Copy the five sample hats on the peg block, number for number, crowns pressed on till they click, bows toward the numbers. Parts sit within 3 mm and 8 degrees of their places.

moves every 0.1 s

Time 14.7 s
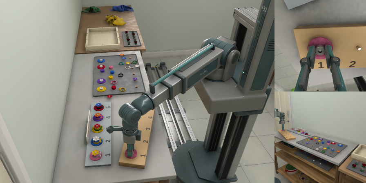C536 R494719439500600500518500598022e513658455

hold
hold
R500501500500500500510
hold
hold
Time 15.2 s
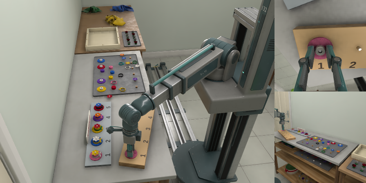C536 R494719439500600500518500598031e513659455

hold
hold
hold
R500490500
R500479502
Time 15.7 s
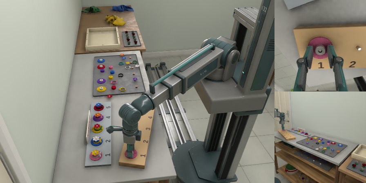C536 R494718439500600500518500598032e513658455

R497472514
R494472530500500500510
R490479547
R488485557
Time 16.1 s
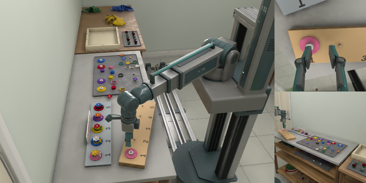C536 R492709450500600500518500598041e512650462

R487493563
R486497565
R486499566
R486500565
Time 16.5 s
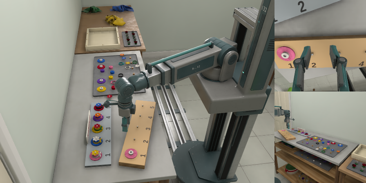C536 R487707473500600499518501598042e510649481

R487500565
R487500565
R486500566
R486500566
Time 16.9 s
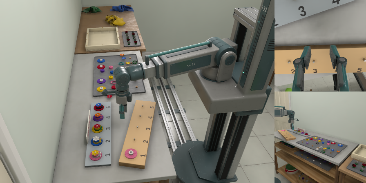C536 R483707495500600499518501598042e507648500

R486500565
R486500565
R486500565
R486500565
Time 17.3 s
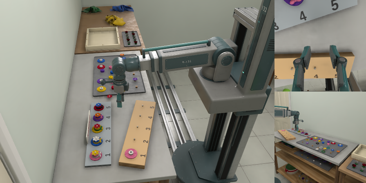C536 R479707518500600499518501598042e504648519

R486500565
R486500565
R486500566
R486500566
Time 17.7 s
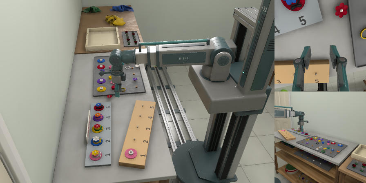C536 R474707541500600499518501598042e500649537

R486500565
R486500565
R486500565
R486500565
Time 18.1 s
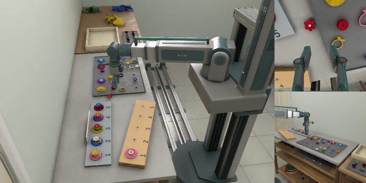C536 R470707564500600499518501598042e495649556

R487500565
R487500565
R487500566
R486500566
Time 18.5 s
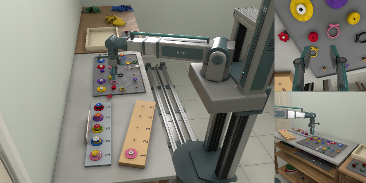C536 R465707587500600499518501598042e489649575

R486501565
R486502565
R486505565
R486509565
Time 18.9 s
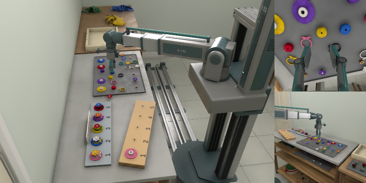C536 R461708610500600499518501598042e484649595

R487513564
R487515563
R488514560
R488512556
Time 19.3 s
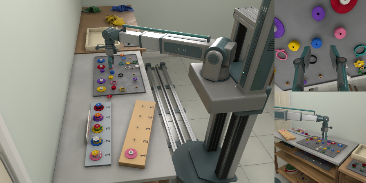C536 R457713631500600499518500598042e478654615

R490508546
R492504536
R496502521
R498500510
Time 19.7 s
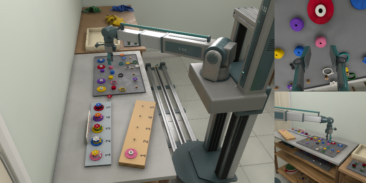C536 R454715643500600500518500598042e474656628

hold
R500500500
hold
R500502500
R499510499
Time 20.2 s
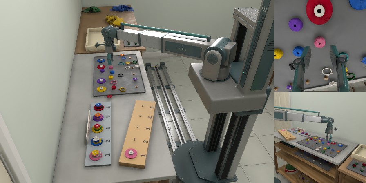C536 R454715643500600500518500598042e474656629

R499520498
R499525498
R499523499
R500516500
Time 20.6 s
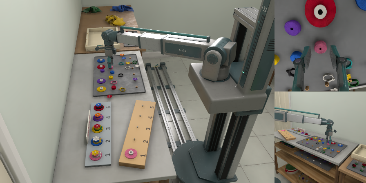C536 R454722643500600500518500598042e474662628

R500511500
hold
hold
hold
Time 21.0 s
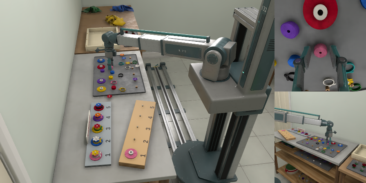C536 R454725643500600500518500598042e474664628

R500500500500500500460
R500500500500500500460
R500500500500500500460
R500500500500500500465
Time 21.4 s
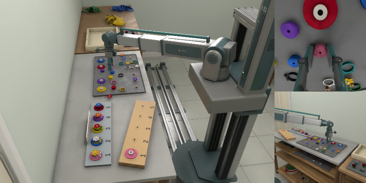C536 R454725643500600500518500598029e474664628

hold
hold
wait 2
R500489500
R501478499
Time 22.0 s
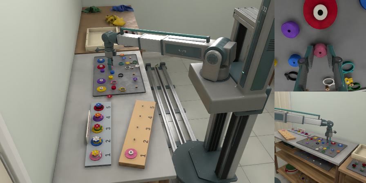C536 R454723643500600500518500598029e474664628

R502465491
R504461480
R507463464
R511469451
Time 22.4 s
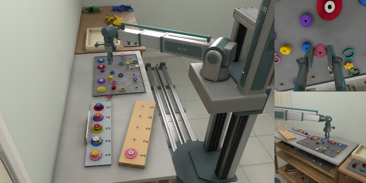C536 R455711635500600500518500598029e475653623

R513479441
R514487436
R514495434
R514498434
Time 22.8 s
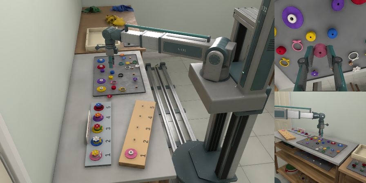C536 R460706613500600501518499598029e481648603

R514500434
R514500434
R514500434
R514500434
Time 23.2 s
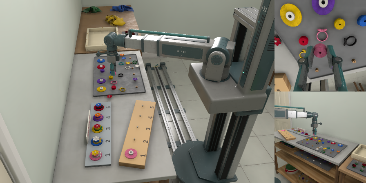C536 R464706590500600501518499598029e487648582

R514500434
R514500434
R514500434
R514500434
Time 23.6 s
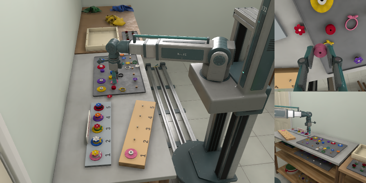C536 R469706567500600501518499598029e493647562

R514500434
R514500434
R514500434
R514500434
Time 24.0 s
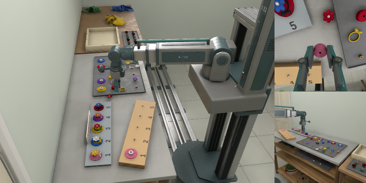C536 R474706544500600501518499598029e498647543

R514500434
R514500434
R514500434
R514500434
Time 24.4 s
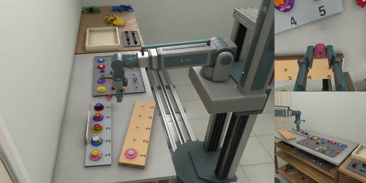C536 R478706520500600501518499598029e502647524

R514500434
R513500434
R513500434
R513500434
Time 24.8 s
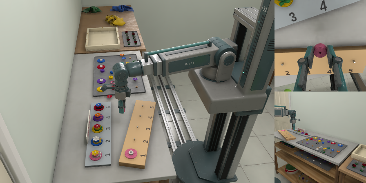C536 R482706497500600501518499598029e506647506

R514500434
R514500433
R514500433
R514500433
